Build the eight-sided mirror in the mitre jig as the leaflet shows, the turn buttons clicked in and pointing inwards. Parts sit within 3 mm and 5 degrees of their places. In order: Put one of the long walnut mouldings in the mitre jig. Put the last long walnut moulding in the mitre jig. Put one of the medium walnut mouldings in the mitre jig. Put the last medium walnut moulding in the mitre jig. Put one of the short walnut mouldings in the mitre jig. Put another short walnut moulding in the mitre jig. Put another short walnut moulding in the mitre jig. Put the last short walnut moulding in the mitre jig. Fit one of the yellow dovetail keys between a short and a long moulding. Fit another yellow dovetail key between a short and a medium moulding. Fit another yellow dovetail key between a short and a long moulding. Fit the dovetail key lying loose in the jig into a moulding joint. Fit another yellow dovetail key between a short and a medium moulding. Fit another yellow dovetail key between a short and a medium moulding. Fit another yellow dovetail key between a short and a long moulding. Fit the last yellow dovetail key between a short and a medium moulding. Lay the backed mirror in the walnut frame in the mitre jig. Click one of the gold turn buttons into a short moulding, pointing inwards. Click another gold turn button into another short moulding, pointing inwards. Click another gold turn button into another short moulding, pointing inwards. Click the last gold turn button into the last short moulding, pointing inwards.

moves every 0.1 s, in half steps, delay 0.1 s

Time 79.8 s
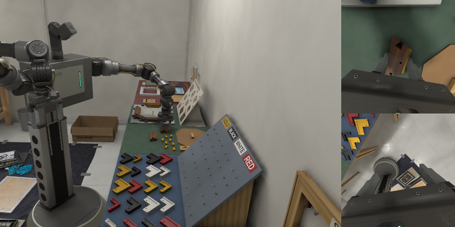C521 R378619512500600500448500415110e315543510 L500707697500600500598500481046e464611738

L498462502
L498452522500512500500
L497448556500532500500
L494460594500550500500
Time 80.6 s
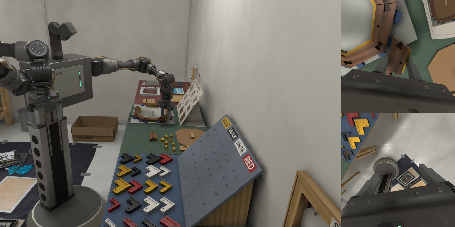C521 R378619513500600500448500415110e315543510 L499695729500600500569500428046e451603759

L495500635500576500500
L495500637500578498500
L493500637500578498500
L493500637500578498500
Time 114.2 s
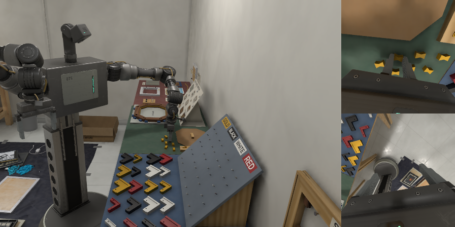C521 R379619489500600500434500425110e317543497 L509706656500600499495499400023e499609711

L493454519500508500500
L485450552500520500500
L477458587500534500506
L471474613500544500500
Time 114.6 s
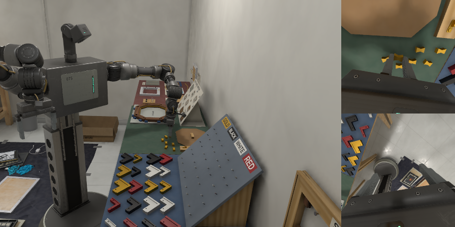C521 R379620489500600500434500425110e317543497 L507697664500600500485500401024e493605722

L469490625500550500500
L468500627500552500500
L469500625500552500500
Re504500501 L468500627502552500500e407482582
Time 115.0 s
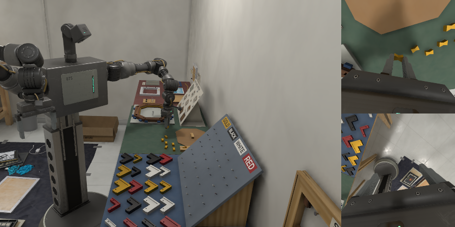C521 R379619489500600500434500425110e317543497 L501695689500600499451499413023e476600742

L466498626500550500500
L467500624500550500500
L467500624500550500500
L474502607500546498500
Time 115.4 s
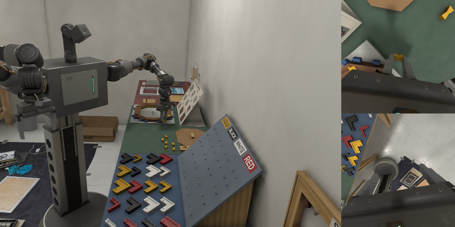C521 R379619489500600500434500425110e317543498 L494694716499600500423499436023e455595756

L477504589500538498500e441488525
L484510558502526500500
L490512533502514500500
L496508513
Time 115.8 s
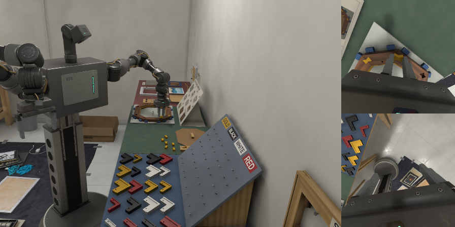C521 R379619490500600500434500425110e317543498 L490696732499600500410499456023e447593759

hold
hold
L497498495500502500500
L496498497
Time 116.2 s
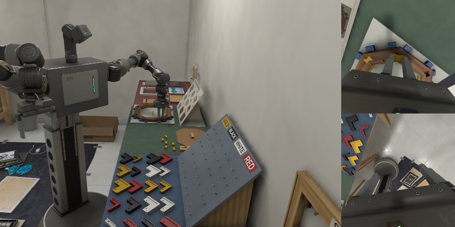C521 R379619489500600500433500425110e317543498 L490697734500600500410500457023e447593759

hold
hold
L500504502
L500506502
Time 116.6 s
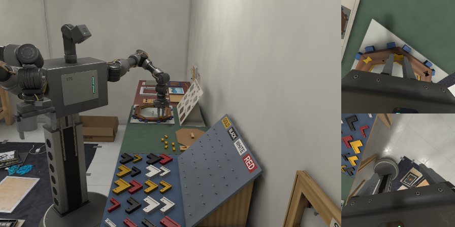C521 R379620489500600500434500425110e317543498 L490697733499600500409500458023e447593759

L498506502
L498506502
L498506500
L498504498
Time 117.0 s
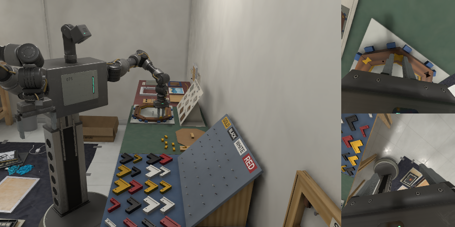C521 R379619489500600500434500425110e317543498 L490698733499600500409499458023e447593759

L498504498
L498504498
L496504497
L496504499
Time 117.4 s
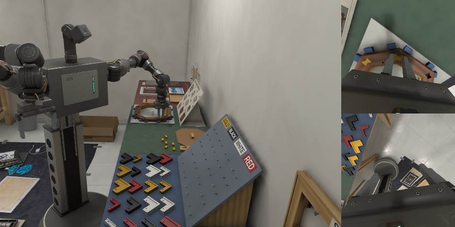C521 R379619489500600500434500425110e317543498 L490700733499600500409499458023e448594759

hold
L498500498
L498500498
hold
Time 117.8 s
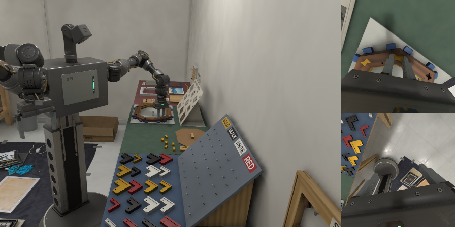C521 R379619489500600500433500425110e317543498 L490700733500600500409500458023e448594759

hold
L498498500500498500510
hold
hold
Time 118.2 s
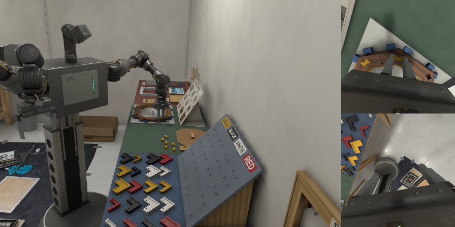C521 R379619489500600500433500425110e317543498 L490700733499600500410499457023e448594759

hold
hold
L498492502
L498484498
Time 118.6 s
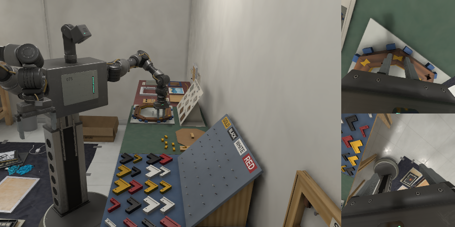C521 R379619489500600500434500425110e317543498 L490700733499600500410499457033e448594759

L500478476500490500500
L505476448500478500500
L511480413500466500500
L513488385500454500500e573524466
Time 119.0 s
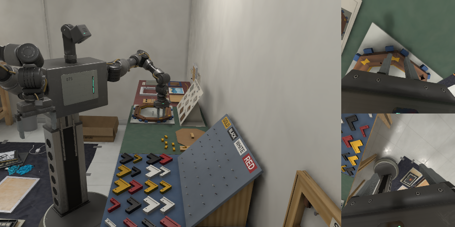C521 R379619489500600500434500425110e317543498 L491695726500600500415500448033e453594757

L516494367500448498500e589530452
L515498365500448500500e597528439
L513498364500446500500
L515498365500444500500
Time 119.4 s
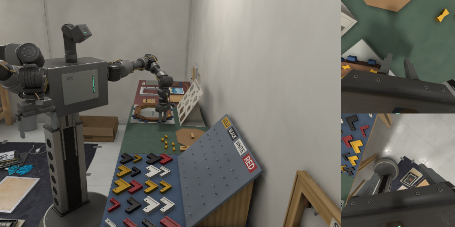C521 R379619489500600500434500425110e317543497 L495695699500600500439500421033e473600745

L514500367500444500500
L514500367500446500500
L516500371500446500500
L515502375498446500500e575512379
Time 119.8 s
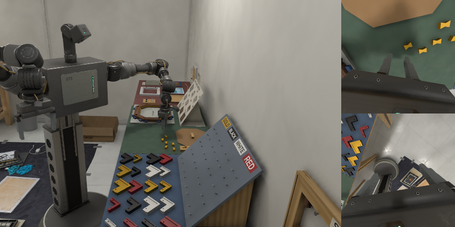C521 R379620488500600500433500425110e317543498 L499694670500600500474500403033e493605723

L513510389498452500500e560510386
L510516406500462500500e542516406
L504524438500474500500
L501526472
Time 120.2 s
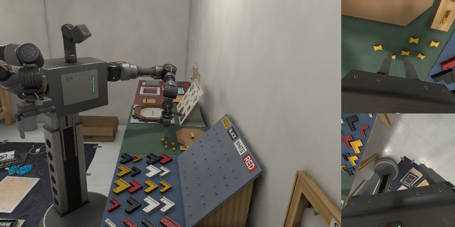C521 R379619489500600500434500425110e317543498 L502697648500600500506500400033e502608703

L499516494498496498500
hold
hold
hold
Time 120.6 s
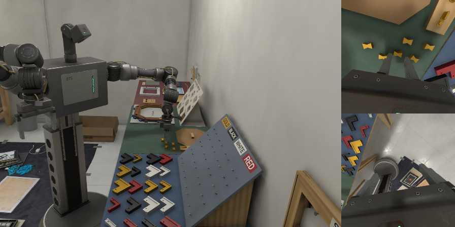C521 R379619489500600500434500425110e317543498 L502700646500600500509500400033e502609702

L500512500
L500526500
L500532502
L500528502
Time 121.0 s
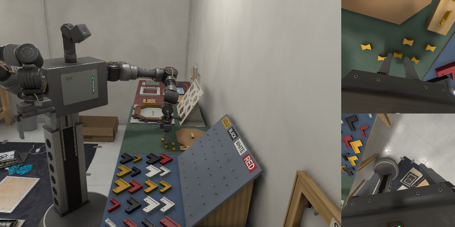C521 R379619489500600500433500425110e317543498 L502704646500600500509500400033e502611702

L498516502
hold
L498500500500500500500
hold
